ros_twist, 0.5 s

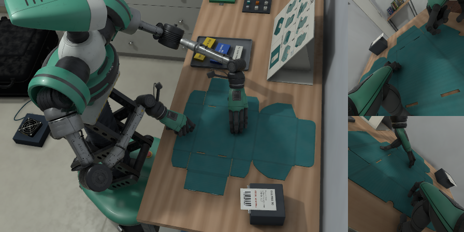R 376 -29 14, 5 1 -100, 100 4 5, 29, tips 16 16 107, 16 77 108, 6 44 74, -10 40 67, -21 39 59. L 562 97 -4, 0 -2 -100, -23 97 -2, 96, tips 15 37 105, 21 -130 107, 5 -132 106, -13 -131 104, -31 -125 83. Base. Camera 744 -859 1290, -26 56 -79, 95 29 -11

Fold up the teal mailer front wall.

right_twist: {linear: {x: -0.001, y: 0.001, z: -0.030}, angular: {x: 0.00, y: 0.00, z: 0.00}}
right_gripper: {position: 0.029}
right_thumb: {thumb_x: 0.000, thumb_y: 0.000, thumb_z: 0.000}
right_index: {index_x: 0.000, index_y: 0.000, index_z: 0.000}
right_middle: {middle_x: 0.000, middle_y: 0.000, middle_z: 0.000}
right_ring: {ring_x: 0.000, ring_y: 0.000, ring_z: 0.000}
right_little: {little_x: 0.000, little_y: 0.000, little_z: 0.000}
left_twist: {linear: {x: 0.000, y: 0.000, z: 0.000}, angular: {x: 0.00, y: 0.00, z: 0.00}}
left_gripper: {position: 0.096}
left_thumb: {thumb_x: 0.000, thumb_y: 0.000, thumb_z: 0.000}
left_index: {index_x: 0.000, index_y: 0.000, index_z: 0.000}
left_middle: {middle_x: -0.002, middle_y: 0.004, middle_z: 0.003}
left_ring: {ring_x: 0.000, ring_y: 0.000, ring_z: 0.000}
left_little: {little_x: 0.000, little_y: 0.000, little_z: 0.000}
cmd_vel: {linear: {x: 0.000, y: 0.000}, angular: {z: 0.000}}
